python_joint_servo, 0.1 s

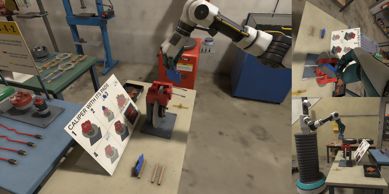R joints 30 71 83 74 -91 -48, 422 -622 1153, -4 -34 -94, 79 56 -24, 1, tips 15 38 124, 24 54 125, 7 53 125, -10 43 56, -22 42 51. Torso joints 432. Base. Camera 564 30 1490, -3 -80 -60, -100 6 -4
arm.servo_j([0.522, 1.238, 1.445, 1.295, -1.590, -0.834])
arm.gripper.move(0.001)
arm.move_thumb(0.015, 0.038, 0.124)
arm.move_index(0.024, 0.054, 0.125)
arm.move_middle(0.007, 0.053, 0.125)
arm.move_ring(-0.010, 0.043, 0.056)
arm.move_little(-0.022, 0.042, 0.051)
torso.move(0.432)
base.move(0.000, 0.000, 0.000)

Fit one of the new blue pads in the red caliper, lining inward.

arm.servo_j([0.527, 1.236, 1.446, 1.280, -1.582, -0.807])
arm.gripper.move(0.000)
arm.move_thumb(0.014, 0.051, 0.119)
arm.move_index(0.022, 0.048, 0.123)
arm.move_middle(0.006, 0.048, 0.122)
arm.move_little(-0.021, 0.041, 0.052)
